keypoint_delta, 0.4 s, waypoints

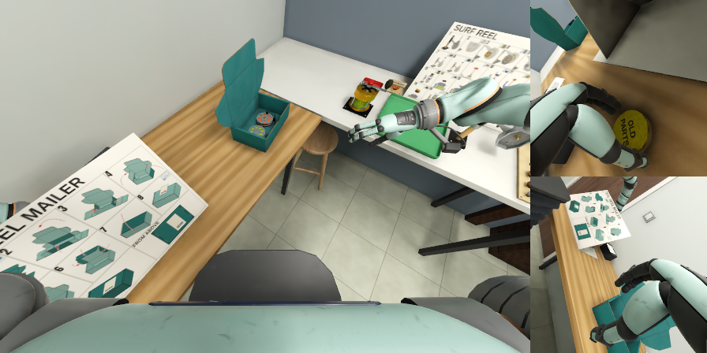R 260 360 316, -37 91 19, -93 -36 -8, 62, tips 13 2 104, 18 76 105, 3 77 105. L -576 560 162, 0 100 -1, -81 0 -58, 68, tips 13 0 104, 18 -80 105, 4 -80 105. Base. Head 0 53. Camera 581, 0 87 50, 100 0 0

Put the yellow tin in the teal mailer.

R501499499495499500503502501t500500500i500500500m500500500 L501508499511500512485500492t500490500i500508500m500508500 B500500500
